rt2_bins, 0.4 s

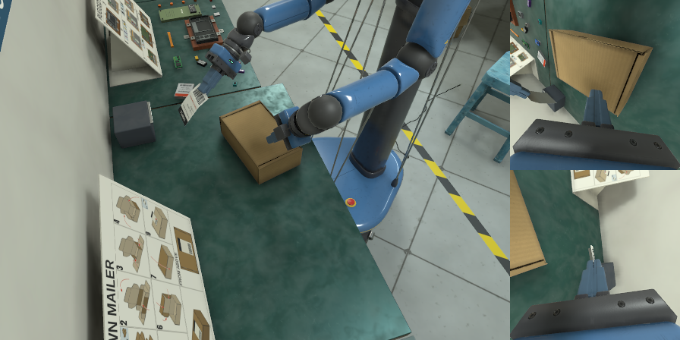R 608 -73 176, 82 26 -51, 54 -5 84, 0. L 505 150 127, 25 -56 -79, 4 82 -57, 0. Base. Camera 855 728 870, -27 -54 -80, -88 47 -2

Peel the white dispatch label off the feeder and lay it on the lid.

0 73 181 127 129 128 143 255 128 128 128 128 128 128 255 128 128 128
